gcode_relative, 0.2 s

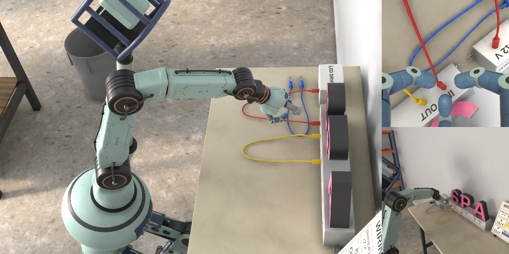R 522 304 938, 48 41 -78, 56 54 63, 26, tips 0 -21 133, 18 11 133, -18 10 133. Base. Camera 813 -894 2227, -33 60 -73, 93 35 -14

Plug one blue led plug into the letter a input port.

G91 G1 X-4.6 Y14.6 Z-0.4 A6.6 B8.2 C-8.8 S25.4
